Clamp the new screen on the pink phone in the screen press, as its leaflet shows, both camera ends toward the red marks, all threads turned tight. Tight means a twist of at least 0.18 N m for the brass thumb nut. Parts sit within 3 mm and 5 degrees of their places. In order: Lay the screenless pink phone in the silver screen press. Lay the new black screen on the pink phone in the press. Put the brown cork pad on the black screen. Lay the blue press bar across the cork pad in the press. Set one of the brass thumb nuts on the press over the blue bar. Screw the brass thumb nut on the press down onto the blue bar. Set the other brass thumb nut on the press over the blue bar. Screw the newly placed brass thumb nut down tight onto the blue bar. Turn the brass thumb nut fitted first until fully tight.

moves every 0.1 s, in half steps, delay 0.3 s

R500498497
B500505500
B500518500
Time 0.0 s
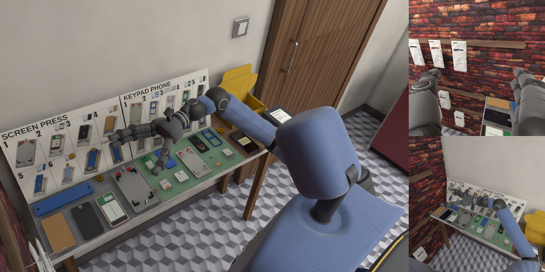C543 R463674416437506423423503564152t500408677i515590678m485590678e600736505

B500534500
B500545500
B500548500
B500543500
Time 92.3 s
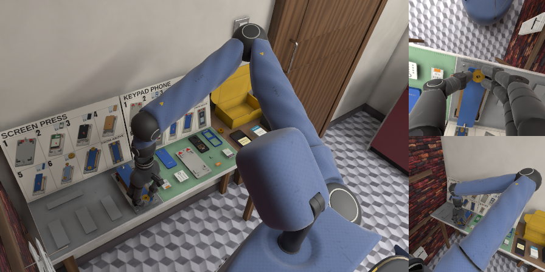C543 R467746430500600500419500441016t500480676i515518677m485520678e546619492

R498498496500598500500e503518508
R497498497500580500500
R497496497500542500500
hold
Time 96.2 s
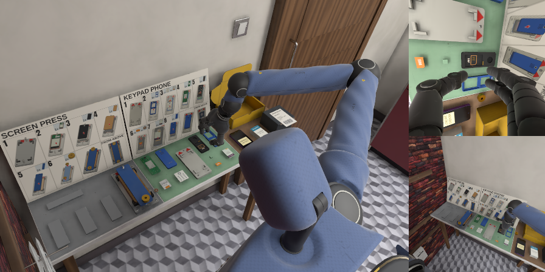C543 R529744520482596523448471580038t500469676i515530677m485529678e649640494

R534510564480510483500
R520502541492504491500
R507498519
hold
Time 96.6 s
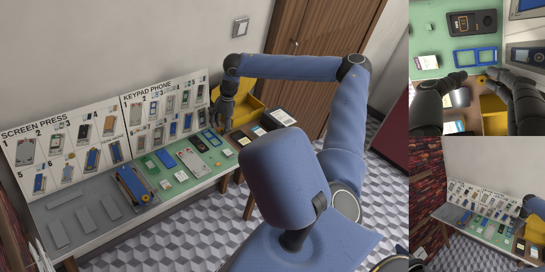C543 R540749538498600500454499589038t500469676i515530677m485529678e639637497

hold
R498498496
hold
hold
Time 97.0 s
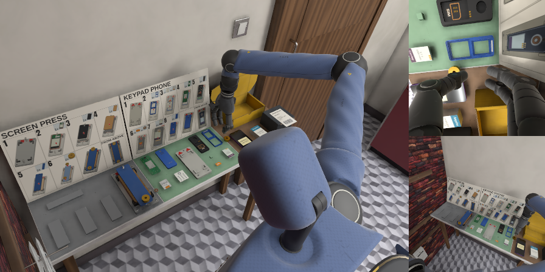C543 R541749540499600500455500589038t500469676i515530677m485529678e638636497

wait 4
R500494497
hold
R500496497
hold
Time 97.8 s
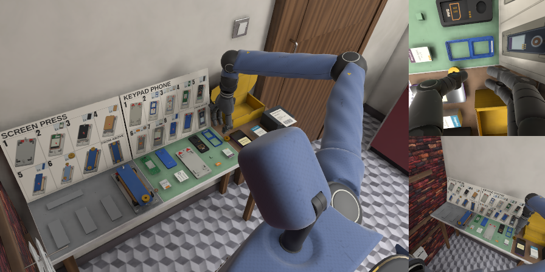C543 R541750540500600500455500589038t500469676i515530677m485529678e637636498

hold
R496494486500492500500
R495492472500482500500
R498494469500456500500
R504496477500428500500e505494497
R508496485500412500500e503492497
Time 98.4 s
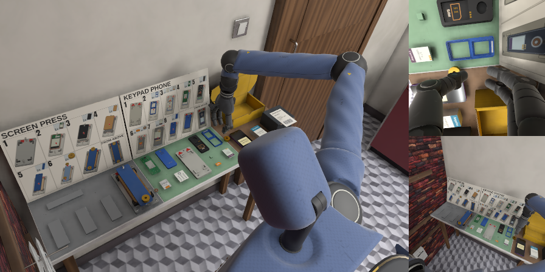C543 R540749539500600500451500587038t500469676i515530677m485529678e638636497

R508496488500406500500e507490495
R506498490500404500500e505494497
R509498489500402500500e505494497
R508498488500402500500e505496497
